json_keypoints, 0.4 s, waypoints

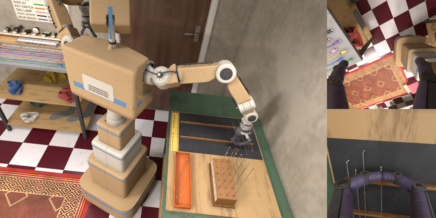R 158 -746 50, 0 -10 -99, -41 91 -9, 0, tips 0 -6 129, 0 5 130. L 348 466 245, 0 0 -100, -1 -100 0, 126, tips 0 75 146, 0 -74 147. Base. Camera -798 -649 1030, 68 28 -68, 46 -88 9
{"right": {"points": [157.9, -733.5, 169.3, 161.6, -754.6, 50.8, 153.4, -736.5, 49.0], "thumb": [0.0, -6.2, 129.3], "index": [0.0, 5.3, 130.0]}, "left": {"points": [347.5, 466.1, 365.0, 347.1, 393.3, 244.9, 348.0, 539.4, 245.1], "thumb": [0.0, 74.5, 146.0], "index": [0.0, -74.1, 146.5]}, "base": [0.0, 0.0, 0.000]}

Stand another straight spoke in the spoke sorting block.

{"right": {"points": [136.3, -682.5, 262.4, 90.2, -722.1, 158.5, 80.3, -704.7, 158.2], "thumb": [0.0, -4.2, 127.9], "index": [0.0, 2.2, 127.7]}, "left": {"points": [348.2, 467.6, 364.2, 347.7, 394.6, 244.2, 348.6, 540.7, 244.3]}, "base": [0.0, -0.1, 0.000]}
